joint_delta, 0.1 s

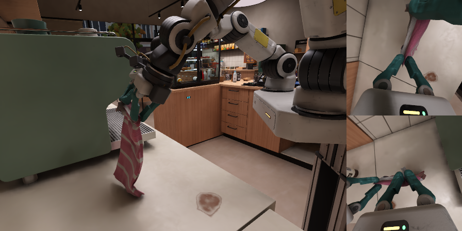R joints -24 51 26 62 -19 26 1, 568 258 276, 46 55 -70, 73 -68 -6, 2. L joints 45 16 25 114 16 23 -81, 505 323 250, 52 -2 -85, -61 -71 -36, 3. Torso joints 813. Camera 334 705 364, 22 -94 -28, -98 -21 -5

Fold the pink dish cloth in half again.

R529448496628504453510498 L517488528573535461475502
